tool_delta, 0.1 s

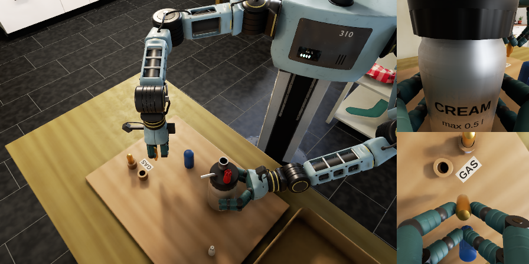R -118 682 472, 0 100 -1, -2 1 100, 13, tips 19 -14 130, 19 15 131, -19 6 128, -19 -6 128. L 66 714 357, -99 10 -12, -12 -1 99, 70, tips 18 42 131, 19 -44 131, -19 -45 131, -19 42 131. Base. Camera 793, 0 78 63, 100 0 0

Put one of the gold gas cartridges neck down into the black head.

R464484441500500475488t500509497i500487495m500496498r500503498 L500500500500500500485t500472496i501544489m501543490r501458488 B500500500
